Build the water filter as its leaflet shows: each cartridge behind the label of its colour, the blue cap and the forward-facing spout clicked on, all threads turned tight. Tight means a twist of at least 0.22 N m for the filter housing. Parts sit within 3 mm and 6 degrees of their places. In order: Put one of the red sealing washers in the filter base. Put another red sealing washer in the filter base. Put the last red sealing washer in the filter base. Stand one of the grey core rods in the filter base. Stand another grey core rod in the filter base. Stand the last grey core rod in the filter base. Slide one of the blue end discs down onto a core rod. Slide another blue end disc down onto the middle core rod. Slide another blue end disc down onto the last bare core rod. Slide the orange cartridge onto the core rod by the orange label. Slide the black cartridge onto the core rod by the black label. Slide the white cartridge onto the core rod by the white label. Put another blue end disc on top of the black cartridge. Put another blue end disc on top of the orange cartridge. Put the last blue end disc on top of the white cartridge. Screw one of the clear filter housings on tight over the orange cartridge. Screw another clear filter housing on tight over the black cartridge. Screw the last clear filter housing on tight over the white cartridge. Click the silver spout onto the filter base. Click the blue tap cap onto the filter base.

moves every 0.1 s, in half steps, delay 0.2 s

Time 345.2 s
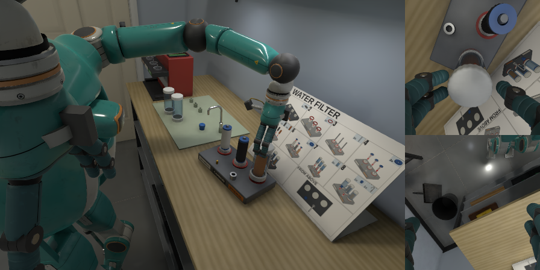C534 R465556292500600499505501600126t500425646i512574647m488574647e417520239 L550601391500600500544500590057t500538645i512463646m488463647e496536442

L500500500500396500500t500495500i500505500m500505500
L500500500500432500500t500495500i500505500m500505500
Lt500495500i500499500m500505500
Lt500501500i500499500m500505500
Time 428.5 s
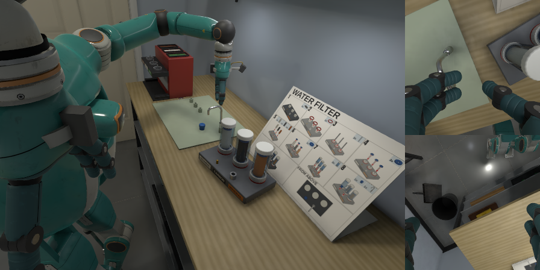C534 R465556292500600499505501600126t500425646i512574647m488574647e417519239 L519593453504600500507500400023t500520644i512479646m488480646e459536501

L496522518500480500500t500503501
L499508506
hold
Li500499500
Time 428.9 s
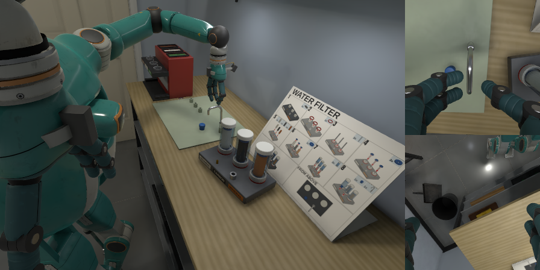C534 R465556292500600499505501600126t500425646i512574647m488574647e417519239 L517599463504600502540500408023t500521645i512480646m488480646e453535504

L500502500
L497514501504500497500
L493528501508500497500
L495532502
L498530499503500499500
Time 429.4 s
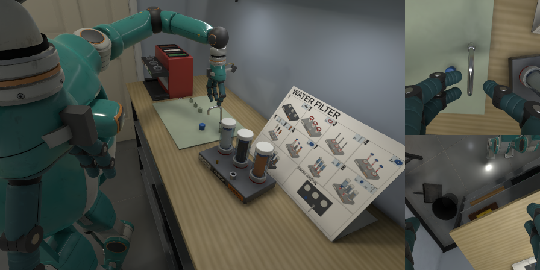C534 R465556292500600499505501600126t500425646i512574647m488574647e417519239 L517600463505600503540500408026t500522646i512479647m488479646e453535504

L500518500
hold
hold
Lt500496500i500504500m500504500
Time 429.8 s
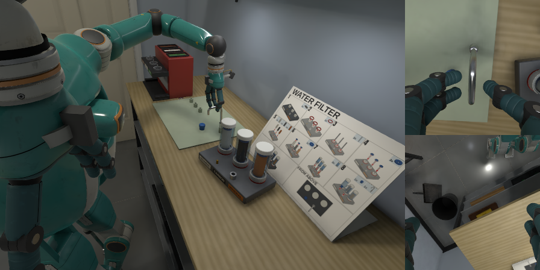C534 R465556292500600499505501600126t500425646i512574647m488574647e417519239 L516606463506600506540503408026t500522646i512479647m488479646e454537505

Lt500495500i500505500m500505500
Lt500495500i500505500
Lt500495500i500505500m500505500
Lt500495500i500505500m500505500
Lt500495500i500505500m500505500
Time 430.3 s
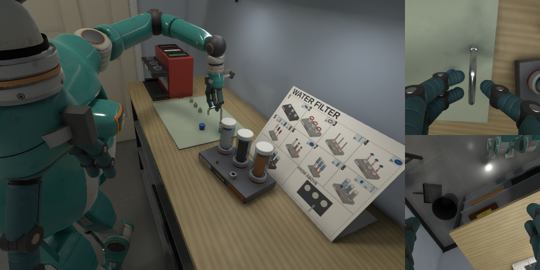C534 R465556292500600499505501600126t500425646i512574647m488574647e417519239 L516606463506600506540503408017t500518646i512483647m488483646e453537505

Lt500495500i500505500m500505500
Lt500495500i500505500m500505500
Lt500499500i500501500m500505500
Lt500495497i500504498m500503498
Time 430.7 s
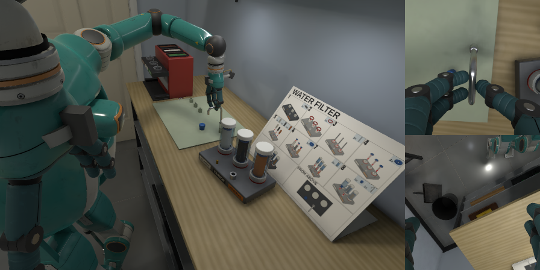C534 R465556292500600499505501600126t500425646i512574647m488574647e417519239 L516606463506600506540503408007t500512646i512488647m488488647e453537505

Lt500490495i500508496m500506497
Lt500486493i500511495m500509495
Li500510496m500509496
L500496500
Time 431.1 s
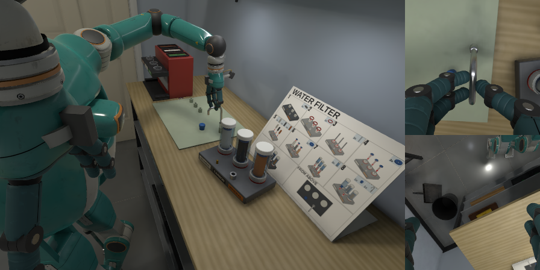C534 R465556292500600499505501600126t500425646i512574647m488574647e417519239 L516606463506600506540503408005t500511645i512489647m488489647e453537505

L500492500
L500488500
L498488499
hold
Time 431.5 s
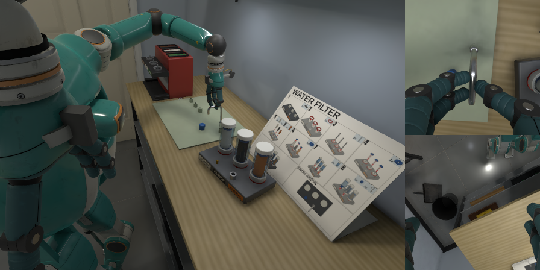C534 R465555292500600499505501600126t500425646i512574647m488574647e417519239 L516605463506600506540503408004t500511645i512490646m488490646e453537505

hold
hold
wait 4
L499492497
L499482497
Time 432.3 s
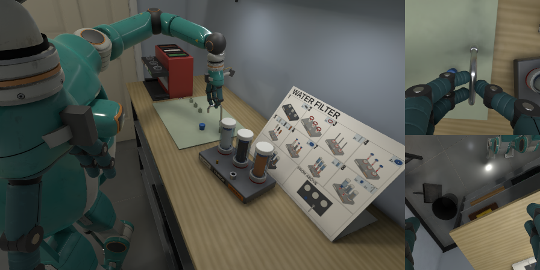C534 R465556292500600499505501600126t500425646i512574647m488574647e417519239 L516603463506600506540503408004t500511645i512490646m488490646e453536505

L498476499
L496472498
L494462490
L487452481500498500500
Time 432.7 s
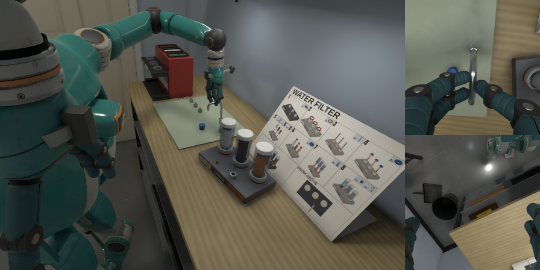C534 R465556292500600499505501600126t500425646i512574647m488574647e417519239 L515600463506600506540503408004t500511645i512490646m488490646e453536505

L474448457499496502500
L463450429499494502500
L456462406499494502500
L458476396498494504500e550494468
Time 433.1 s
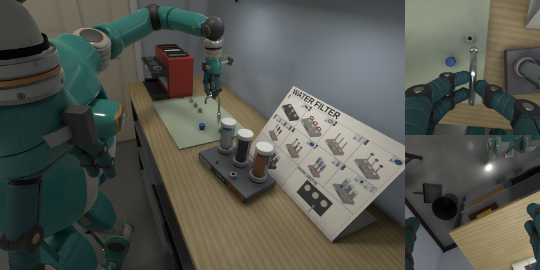C534 R465555292500600499505501600126t500425646i512574647m488574647e417519239 L511590456506600505542502409004t500511645i512490647m488490646e453533504

L468484390498494504500
L478488383498492504500
L489490382498492504500
L500490383496492503500
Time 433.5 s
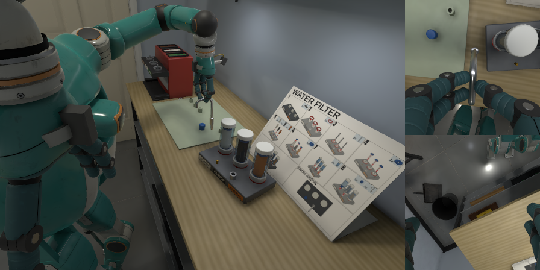C534 R465555292500600499505501600126t500425646i512574647m488574647e417519239 L503585433504600505546503411004t500511645i512490647m488490646e463532497

L515490383496492503500
L529492388498492504500e569496400
L542496392499492502500
L550502395497494501500
